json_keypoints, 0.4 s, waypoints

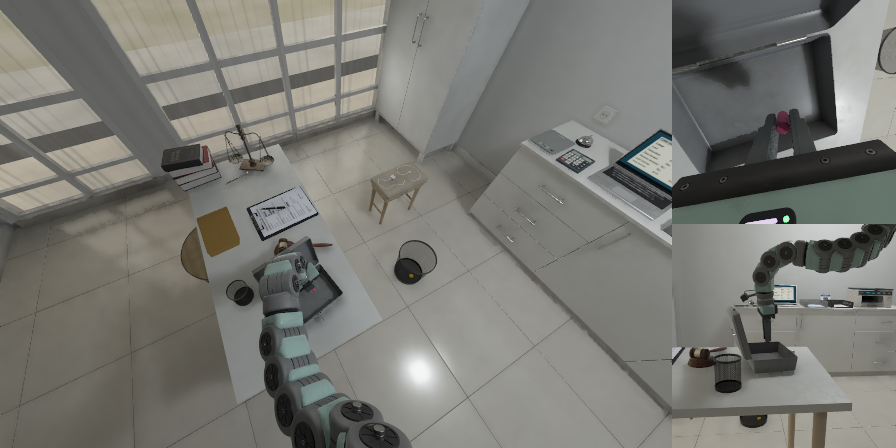R 580 -89 848, -8 -18 -98, 17 -97 17, 18. Base. Camera 282 -33 1763, 48 -26 -84, -47 -88 0
{"arm": {"points": [588.7, -67.0, 965.8, 576.5, -70.7, 845.0, 582.9, -107.6, 851.5]}, "base": [0.0, 0.0, 0.000]}

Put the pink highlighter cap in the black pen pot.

{"arm": {"points": [624.3, 106.7, 989.8, 606.9, 65.2, 878.1, 608.7, 47.0, 886.4]}, "base": [0.0, -0.1, 0.000]}
